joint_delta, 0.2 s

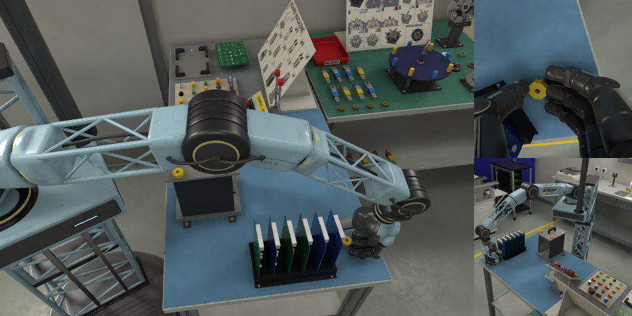R joints -60 75 3 49 2 67 22, 448 756 12, -16 -12 -98, 77 61 -20, 22, tips 0 -46 176, 30 -2 168, 0 -1 169, -30 -2 169. Torso joints 630. Base. Camera 707 255 928, -59 31 -75, 50 86 -4

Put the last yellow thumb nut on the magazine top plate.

R501499500494500505499485t500508499i500499500m500496498r500500500 B500500500
